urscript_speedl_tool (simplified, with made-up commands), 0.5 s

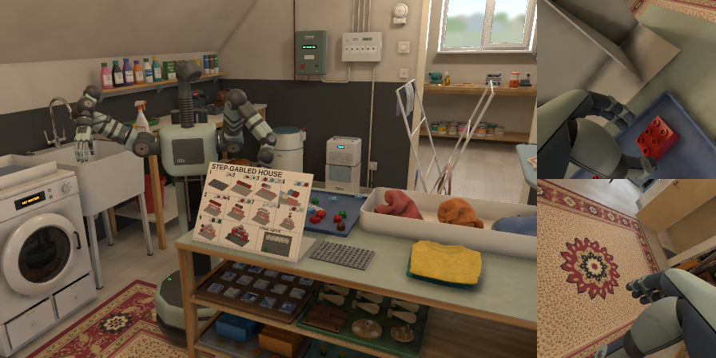R -710 411 1581, 0 100 0, 11 0 -99, 81, tips 13 -10 103, 18 89 104, 3 90 105, -11 90 102. L -67 641 1630, -1 100 1, 32 -1 95, 44, tips 12 -11 104, 20 -67 106, 5 -67 105, -8 -33 56. Base. Camera 701, -1 31 95, 100 2 0

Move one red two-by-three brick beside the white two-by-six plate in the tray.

right: speedl(in_tool([0.000, 0.000, 0.000, 0.00, 0.00, 0.00]), a=5)
right: rq_move(0)
right: set_thumb([0.000, 0.000, 0.000])
right: set_index([0.000, 0.000, 0.000])
right: set_middle([0.000, 0.000, 0.000])
right: set_ring([0.000, 0.000, 0.000])
left: speedl(in_tool([0.009, -0.012, 0.010, -0.01, 0.00, -0.02]), a=5)
left: rq_move(116)
left: set_thumb([0.000, 0.000, 0.000])
left: set_index([0.000, 0.000, 0.000])
left: set_middle([0.000, 0.000, 0.000])
left: set_ring([0.000, 0.000, 0.000])
set_base([0.000, 0.000, 0.000])
